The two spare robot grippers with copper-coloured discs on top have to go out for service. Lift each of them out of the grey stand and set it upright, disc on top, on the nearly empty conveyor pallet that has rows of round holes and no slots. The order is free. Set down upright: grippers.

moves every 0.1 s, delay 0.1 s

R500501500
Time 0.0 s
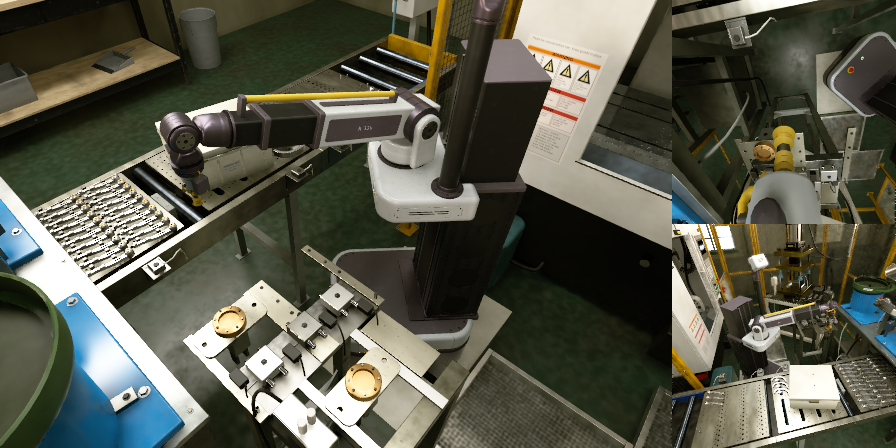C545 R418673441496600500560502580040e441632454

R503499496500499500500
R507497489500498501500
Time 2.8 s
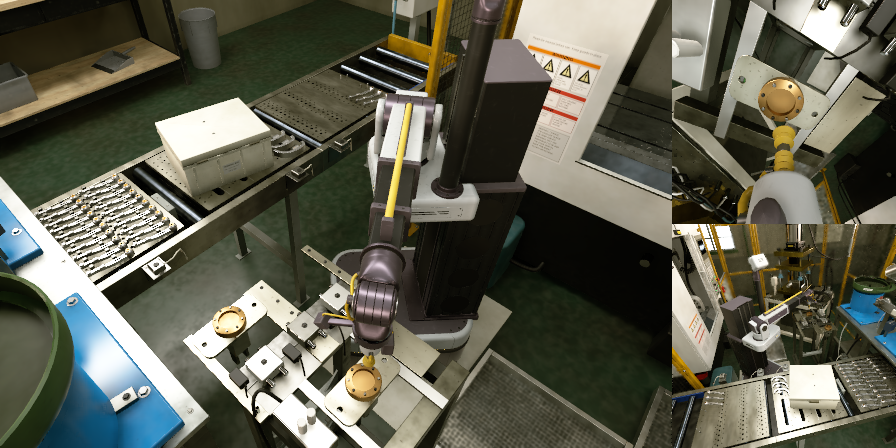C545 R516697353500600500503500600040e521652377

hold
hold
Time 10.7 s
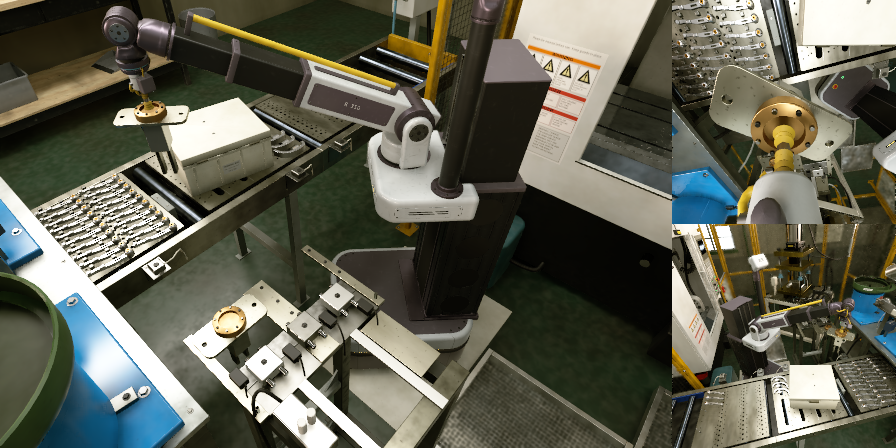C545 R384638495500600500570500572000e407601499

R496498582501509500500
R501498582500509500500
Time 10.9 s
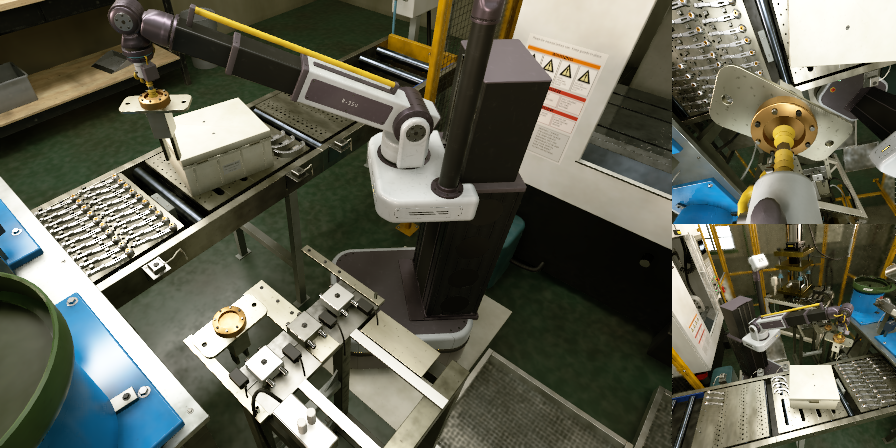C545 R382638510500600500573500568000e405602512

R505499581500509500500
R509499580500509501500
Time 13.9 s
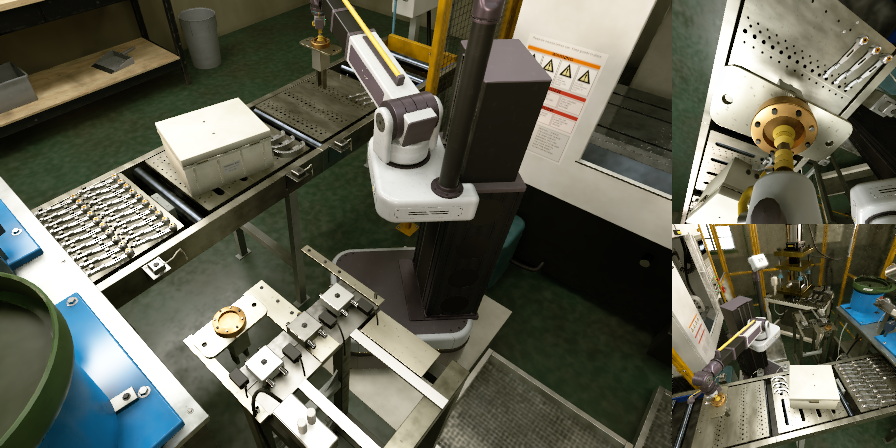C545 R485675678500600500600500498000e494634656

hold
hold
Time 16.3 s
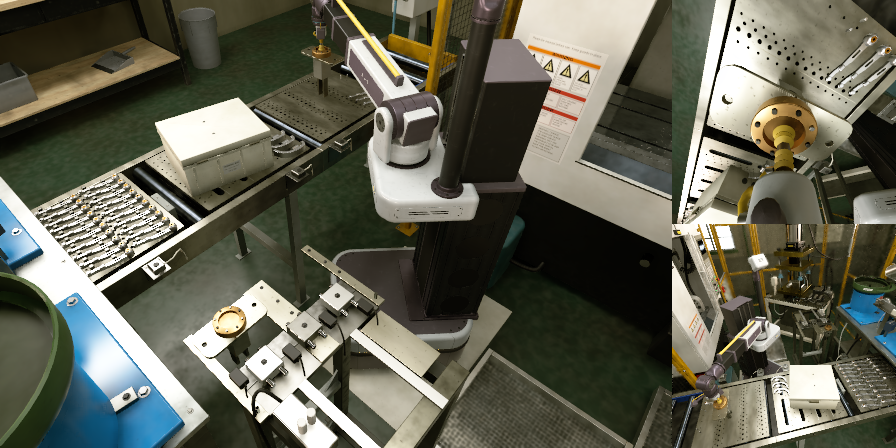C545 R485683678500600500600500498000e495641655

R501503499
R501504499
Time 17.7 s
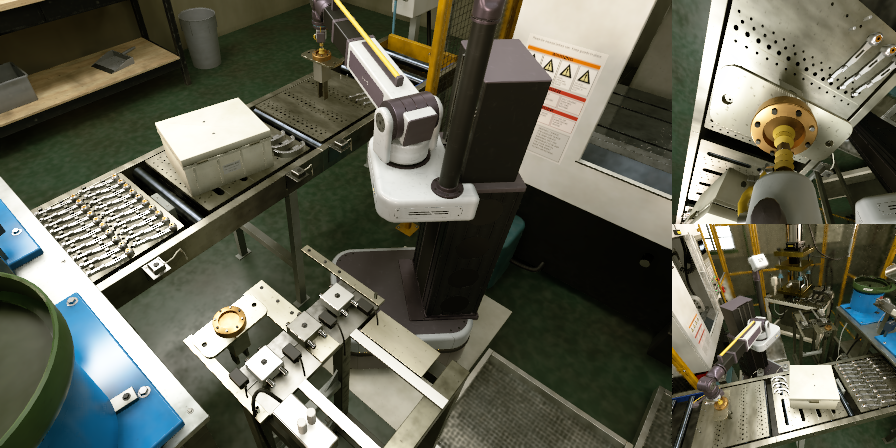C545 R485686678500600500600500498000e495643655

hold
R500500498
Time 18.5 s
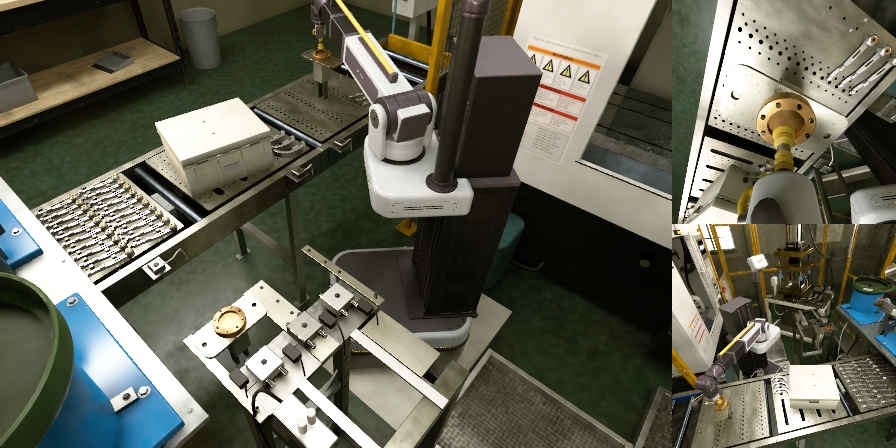C545 R485680678500600500600500498040e498637651

R500481501
hold
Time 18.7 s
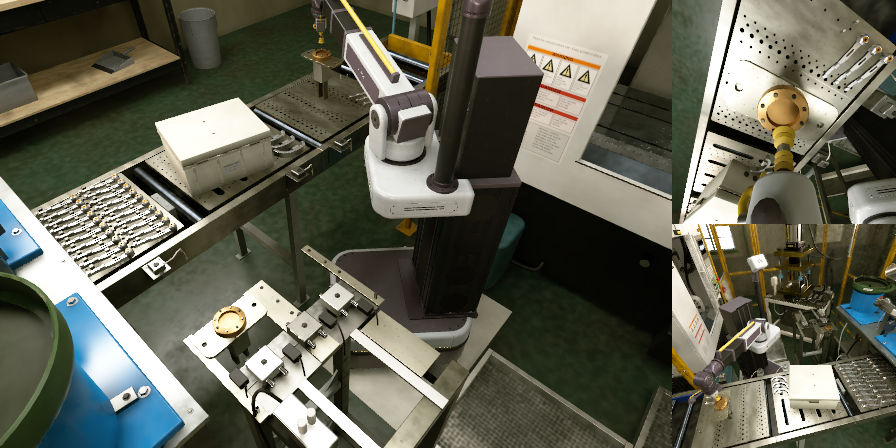C545 R485675678500600500600500498040e499632650

hold
hold
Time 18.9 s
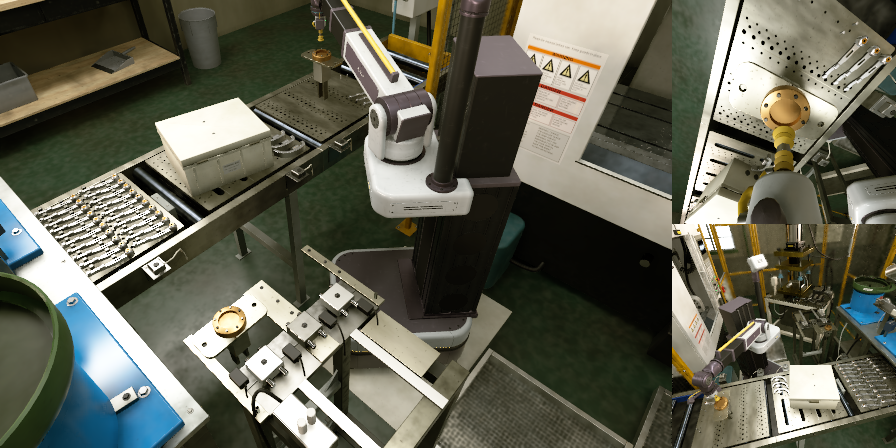C545 R484674679500600500600500498040e498630650

hold
hold
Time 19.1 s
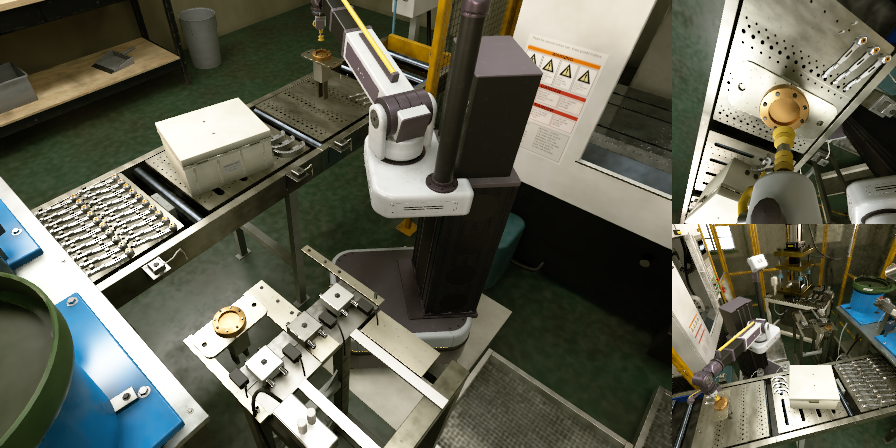C545 R485674678500600500600500498040e499630650

hold
R502499500
hold
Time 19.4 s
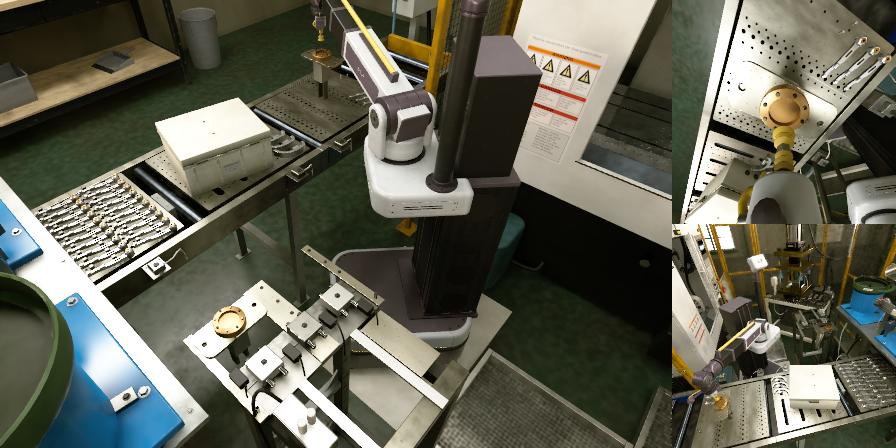C545 R485674678500600500600500498040e499630650

hold
hold
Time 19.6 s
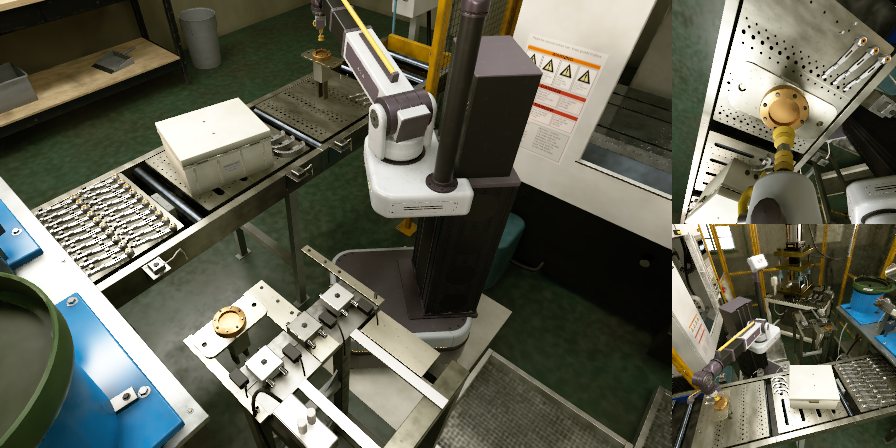C545 R485674678500600500600500498040e499630650

R494497495501499500500
R484493490501497500500
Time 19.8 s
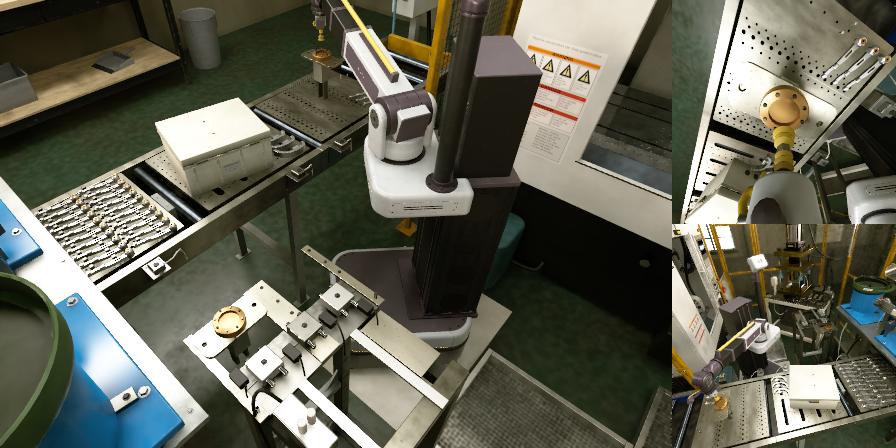C545 R485674678500600500600500498040e499630650

R470488482503494502500
R460486475506492503500
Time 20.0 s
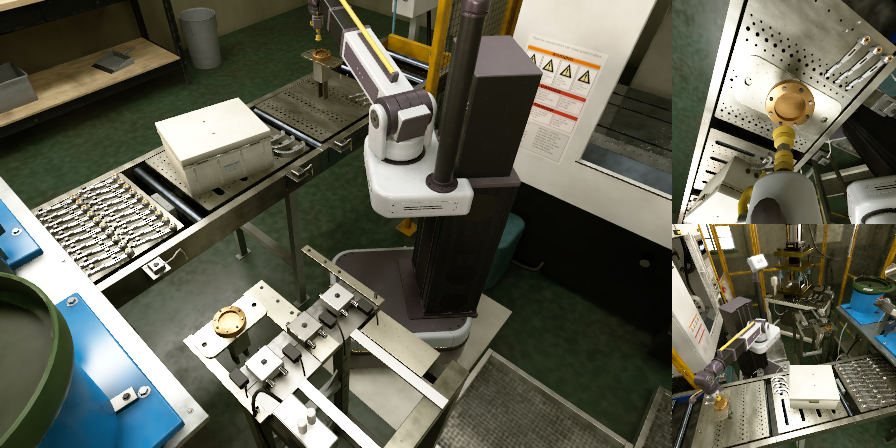C545 R481672676500600501600500501040e496629649

R450484467511490506500
R444484461515489509500
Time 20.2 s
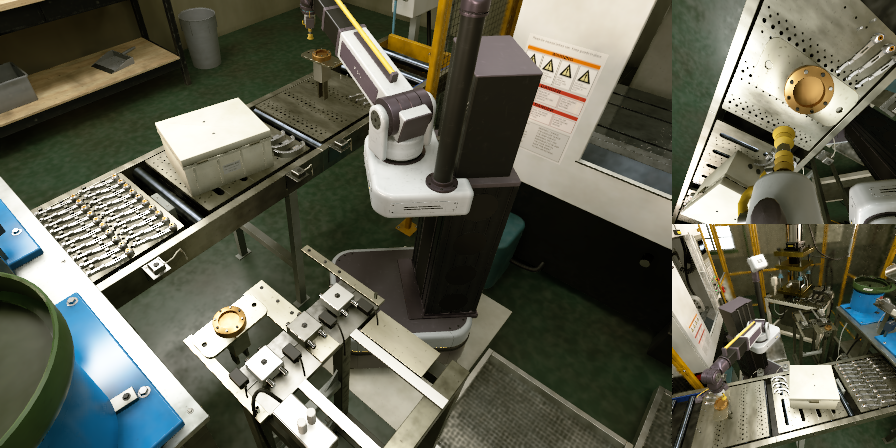C545 R473670671498600505600502506040e491627644

R439485454519488513500
R437488449522487516500
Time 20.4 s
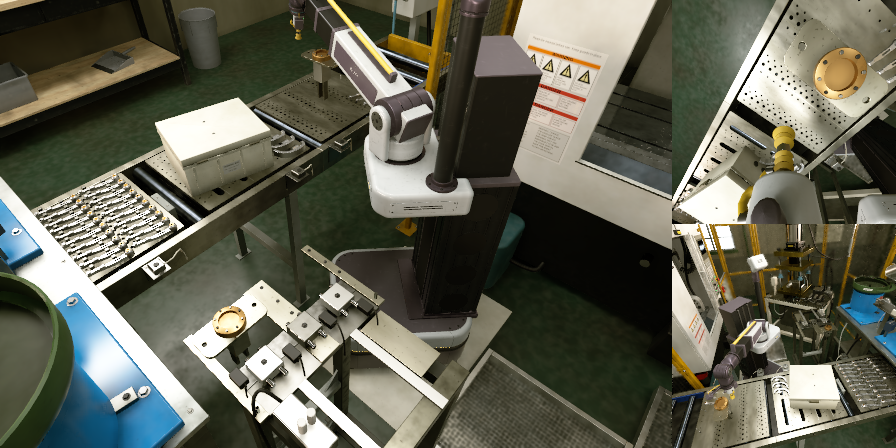C545 R461666664490598516599507515040e484625633

R437491444523486519500
R438495441523486521500
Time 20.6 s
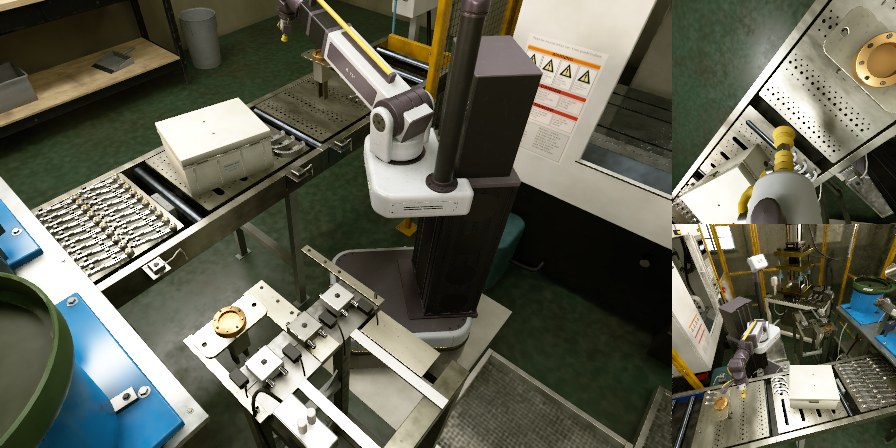C545 R449664654478593528596515525040e479625620

R442498438521486522500
R444499435518486522500
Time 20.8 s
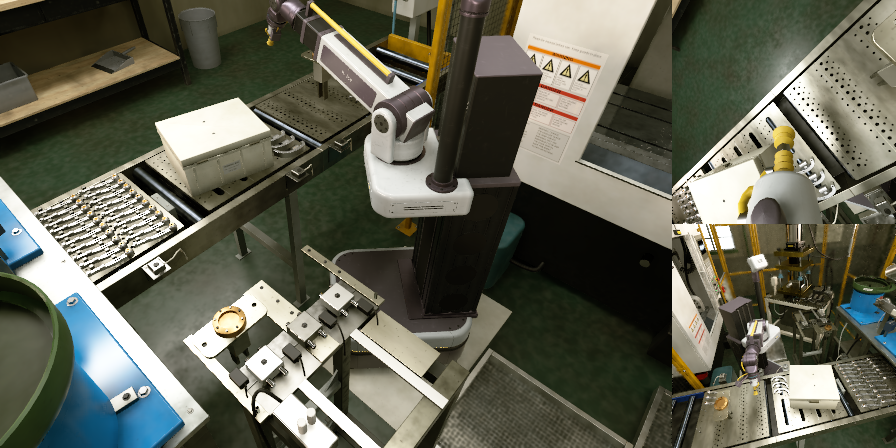C545 R437663643463584539590523536040e476628605

R447499432513486519500
R449500430509486515500
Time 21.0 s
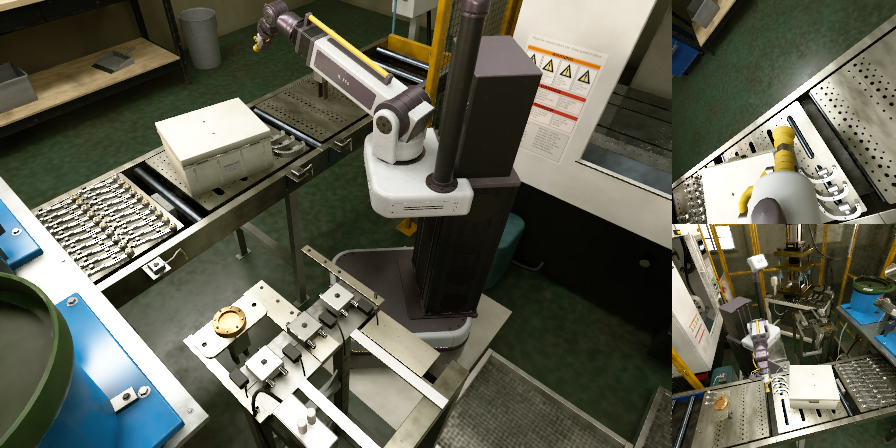C545 R426663631448574544583530547040e474633591

R452501428505486509500
R455501425501486505500
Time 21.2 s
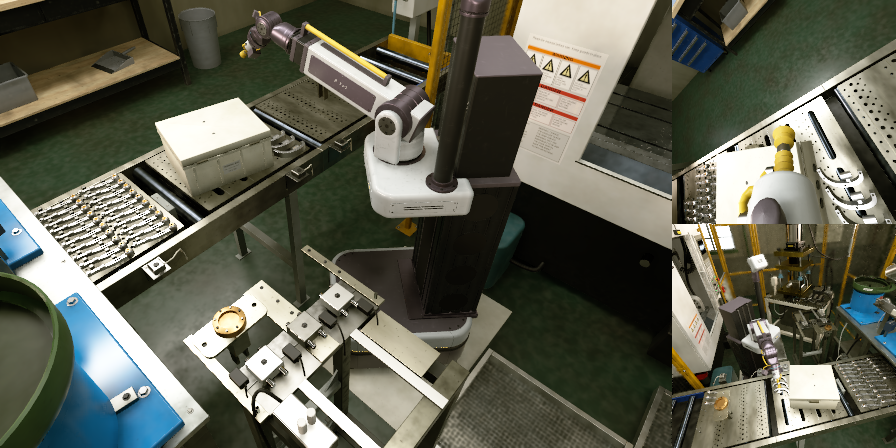C545 R416663618439566543576534556040e472636580

R461501422499486502500
R465501420498486502500
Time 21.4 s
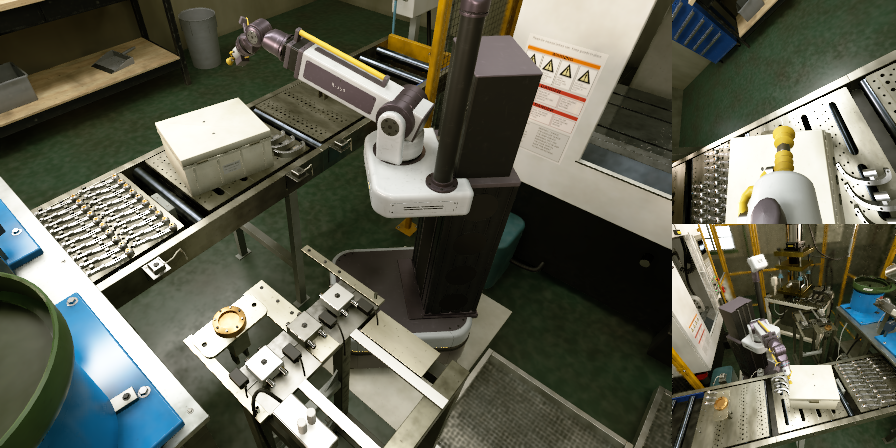C545 R408663604433565537569535563040e467638571

R469501419498486501500
R472501418497486501500
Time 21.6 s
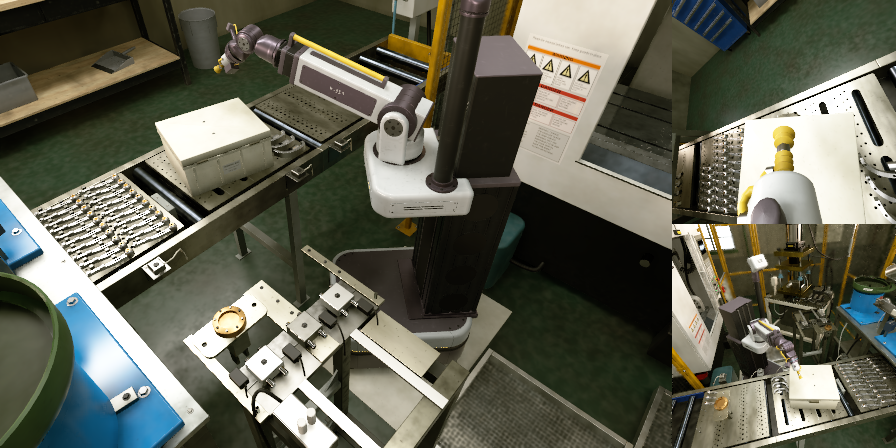C545 R401663589430564530563537568040e462638562

R476502416497486500500
R479502415497487501500
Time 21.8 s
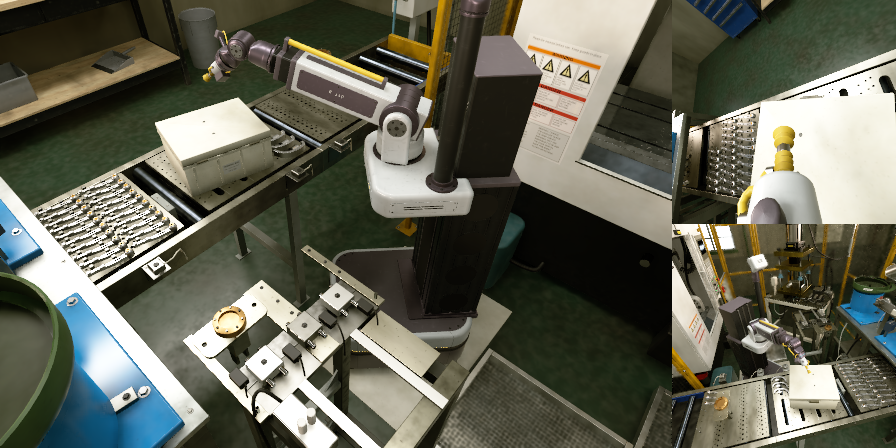C545 R395663573427564523557538573040e459638553

R482502414498487500500
R485501414497486500500
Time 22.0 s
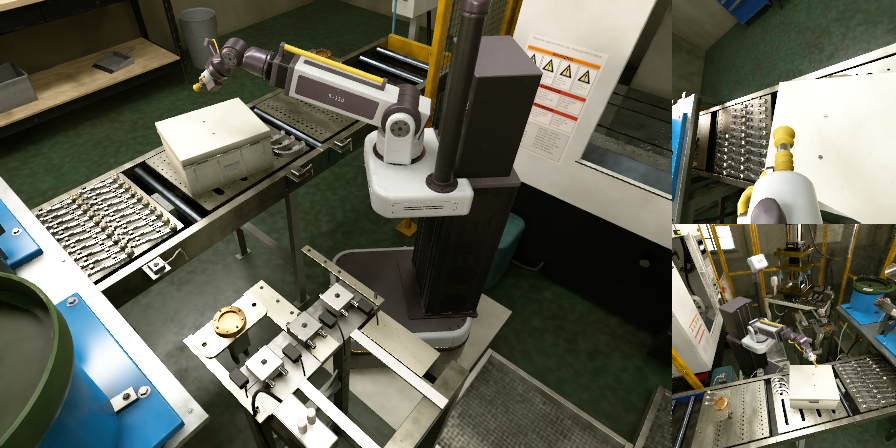C545 R391663557425564516550540577040e456638543

R488502413497486500500
R492502414497486500500
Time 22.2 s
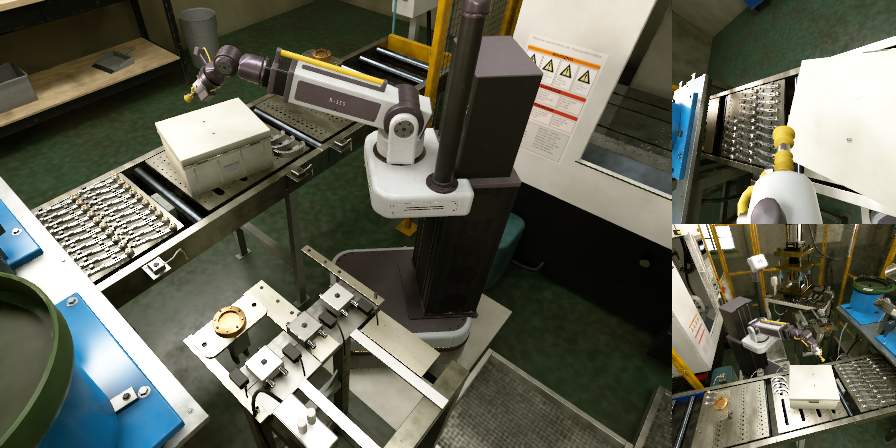C545 R389663541424564508543541580040e454638533

R495503414498487500500
R498503415497486499500
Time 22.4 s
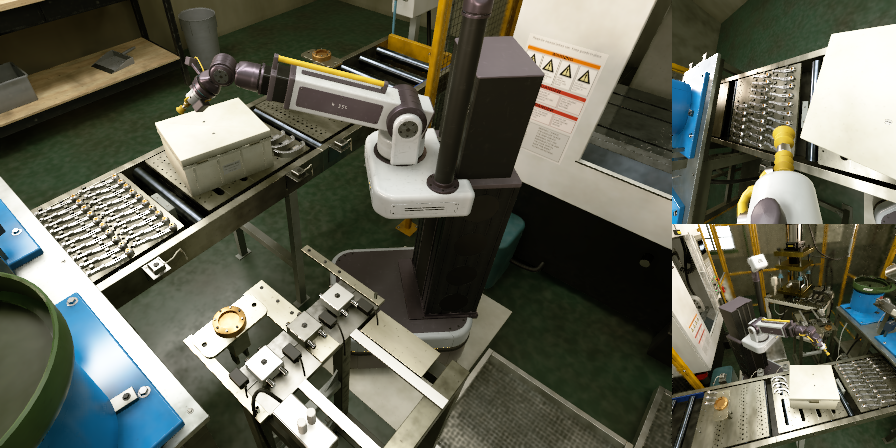C545 R388663524423564500536542583040e453639523

R502503415497486499500
R505503417497486499500
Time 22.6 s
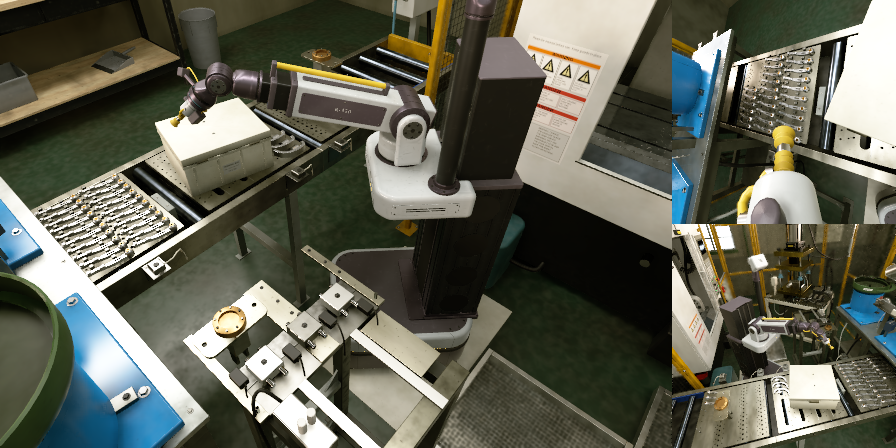C545 R388663507424564493528543586040e452639513

R508503419497487499500
R510504421497487499500
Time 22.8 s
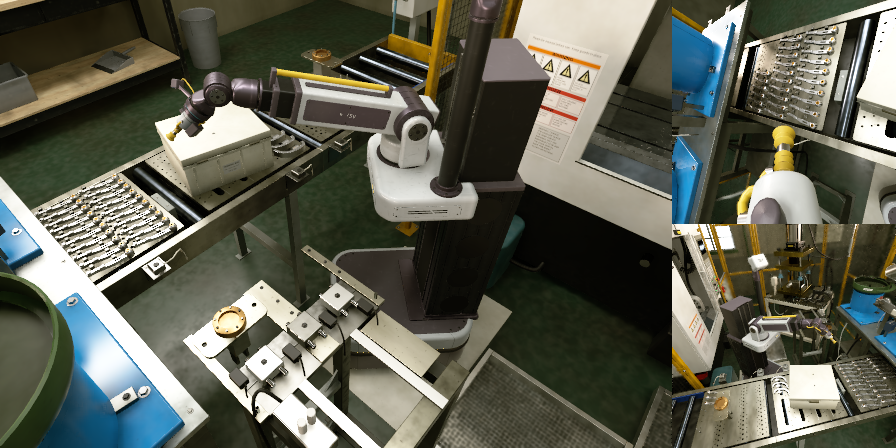C545 R391663490425564485521544587040e451639504

R514506425497487498500
R521508422499486496500
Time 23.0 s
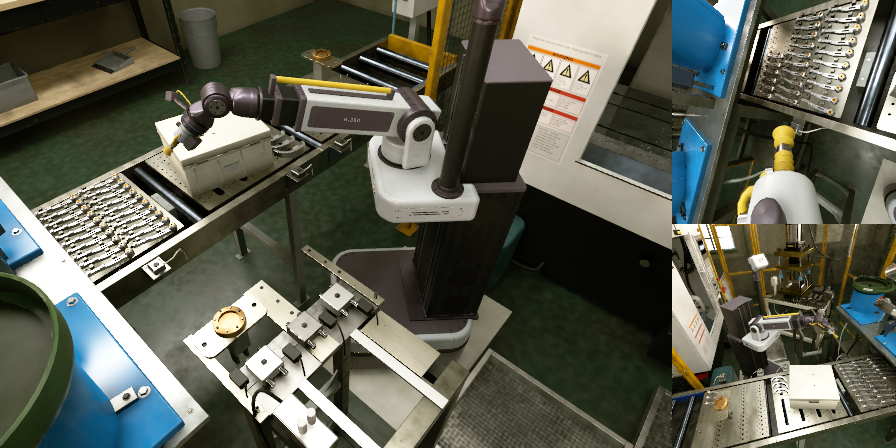C545 R392663475427564478514546588040e451640495

R528512419502486491500
R531515420505487486500
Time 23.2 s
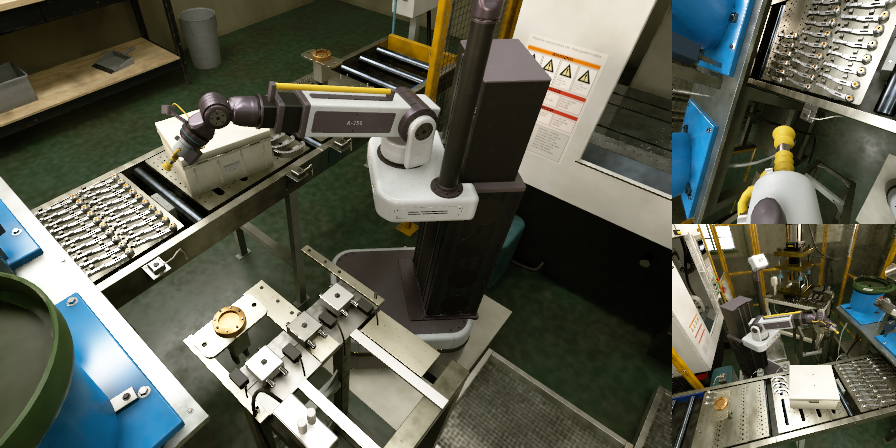C545 R397665460431566471507546589040e452640486

R532520424508487480500
R535524427512487476500
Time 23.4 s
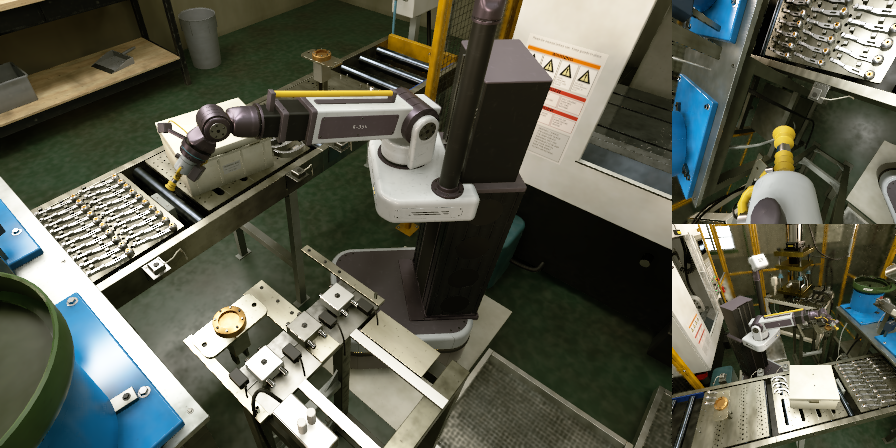C545 R403668445440574469504541591040e453640475

R538528428515488474500
R541530431517488474500
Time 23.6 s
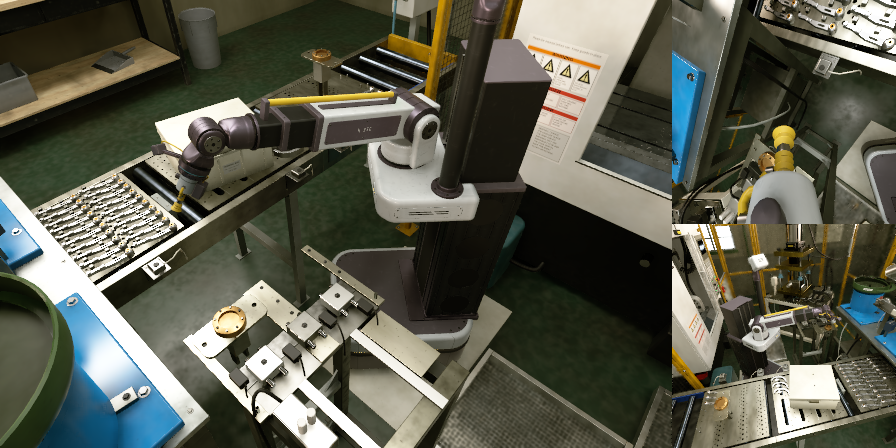C545 R409673431456585471502533594040e452639462

R544532433518488475500
R545533436519488477500
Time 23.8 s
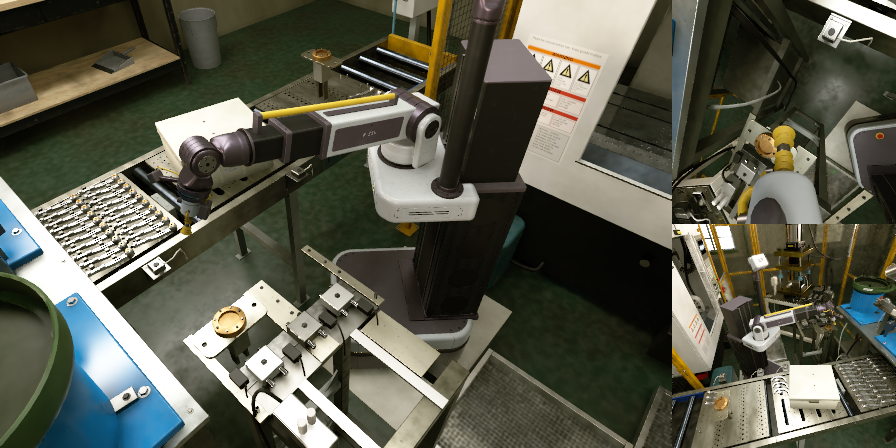C545 R417678418473594479499522598040e450639447

R544533443516489482500
R540533450513490486500
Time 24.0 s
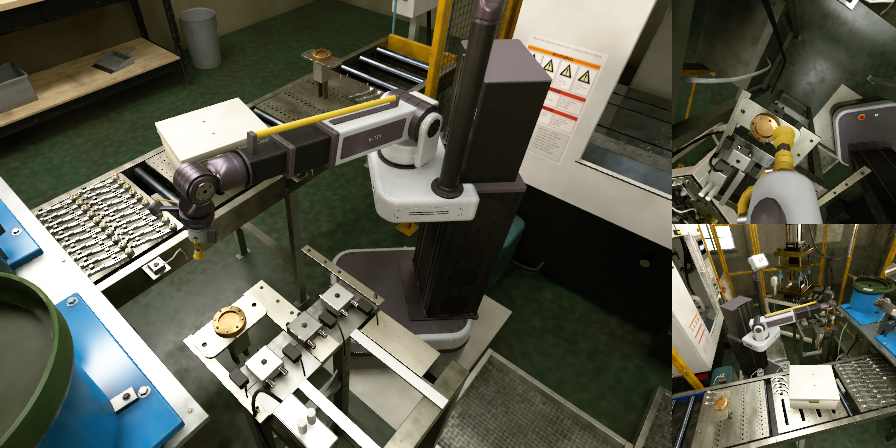C545 R426684406488599490494510599040e450642432

R534531461508492491500
R527527470505493494500
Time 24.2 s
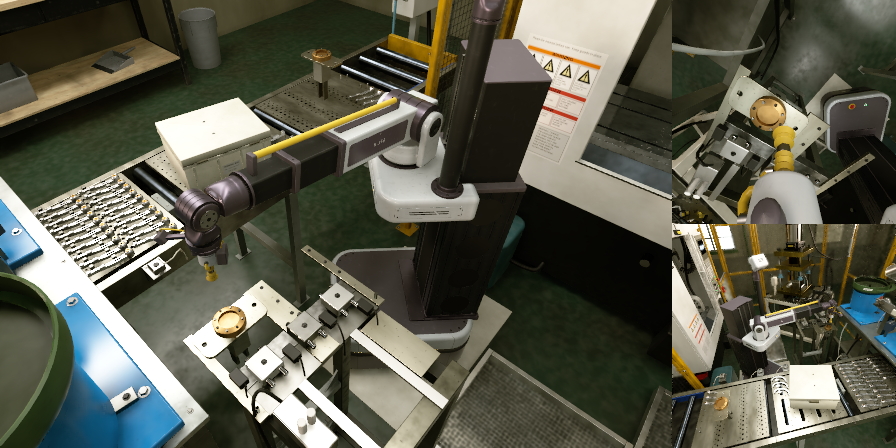C545 R434691397496600497488503599040e452646419

R519521481502495497500
R512515487501497499500
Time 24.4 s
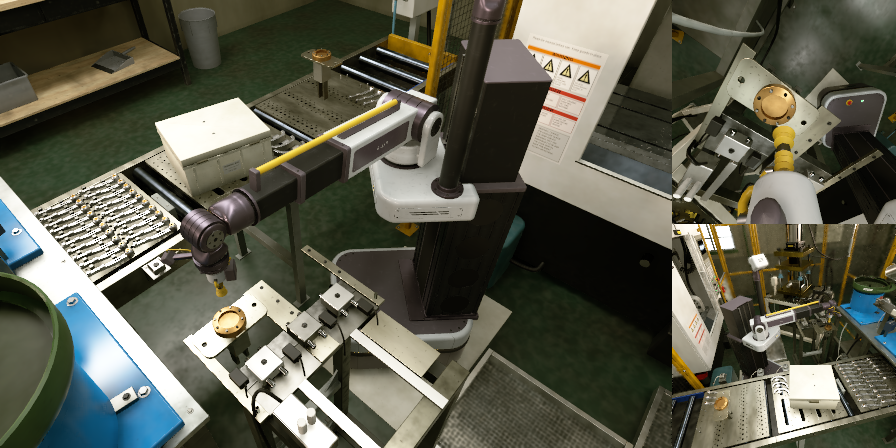C545 R438695392500600500484500599040e454650412

R506509494
hold
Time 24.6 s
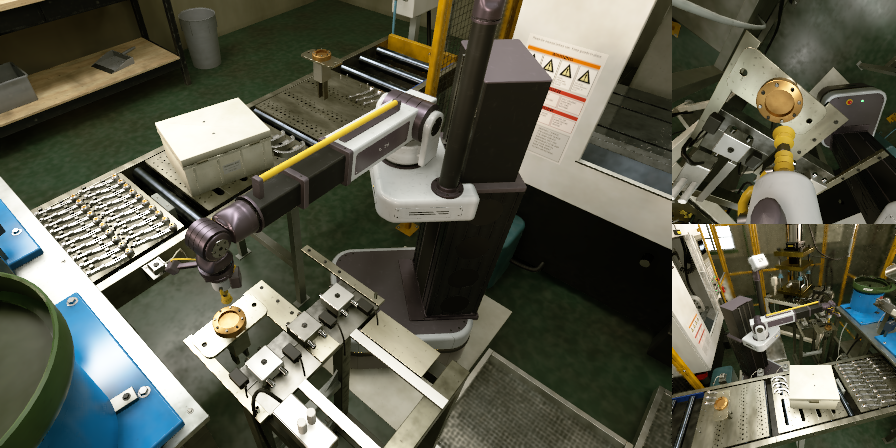C545 R440698389500600500482500598040e456653409

hold
R500501500
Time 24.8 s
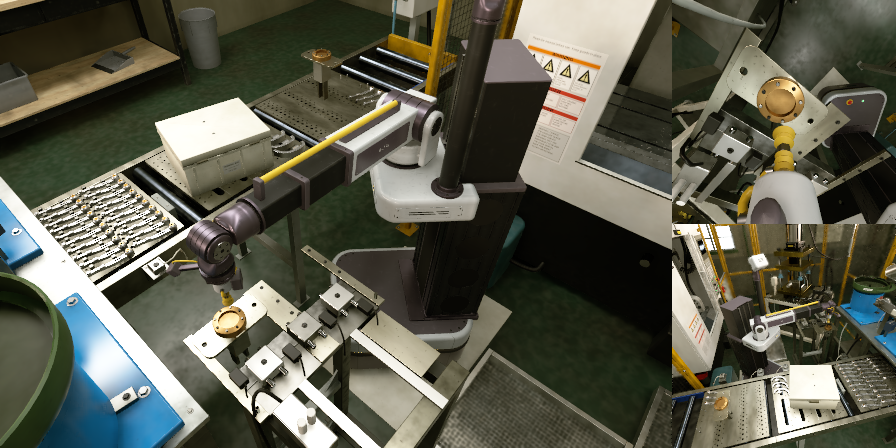C545 R441698389500600500482500598040e457654408

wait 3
R499502500
hold
hold
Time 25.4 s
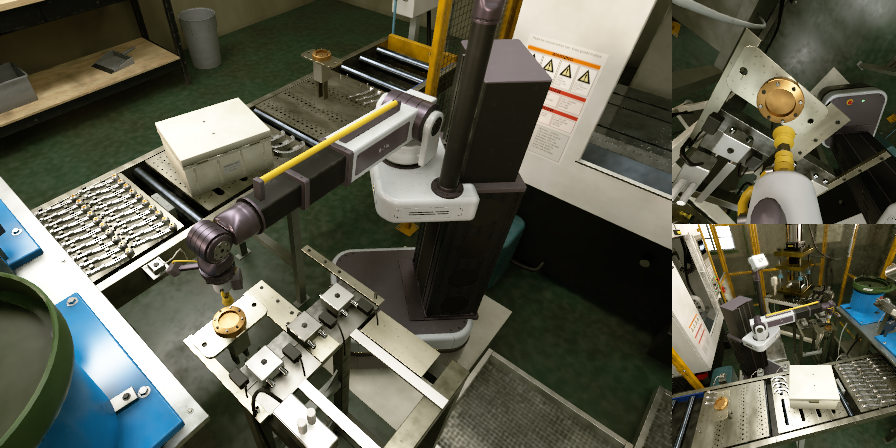C545 R441698389500600500482500598040e457654409

hold
R499507499
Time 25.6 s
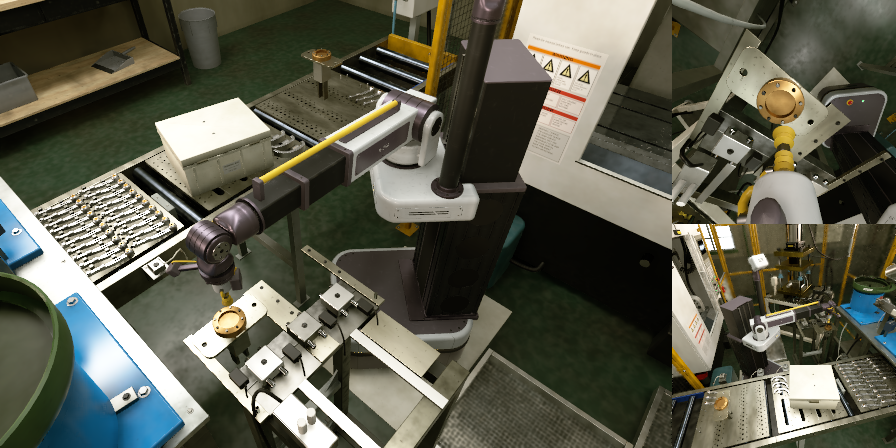C545 R440699389500600500482500598040e456654409

R498514498
R496524497
